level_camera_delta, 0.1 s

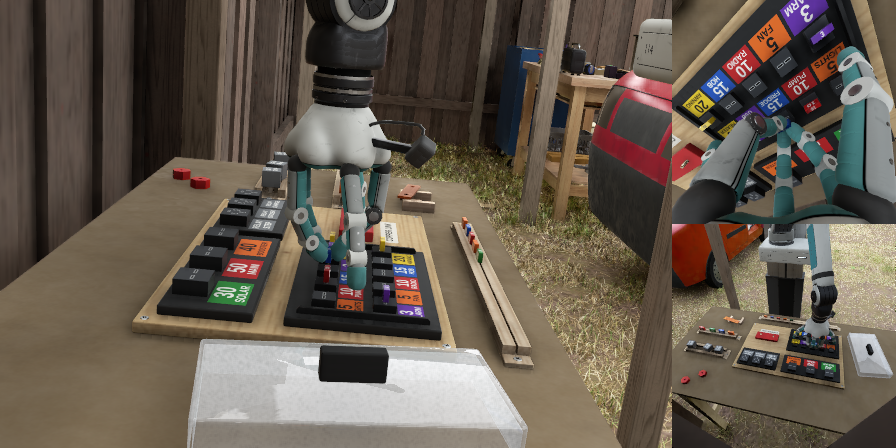R 13 239 784, 0 100 0, -100 0 4, 2, tips 0 -8 146, 90 -30 144, 6 8 146, -5 8 147, -91 -29 145. Base. Camera 1153, 2 26 96, 100 -8 0

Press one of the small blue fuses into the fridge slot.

R498503500500500500503t500520485i499500501m489485488r513482485l502500500
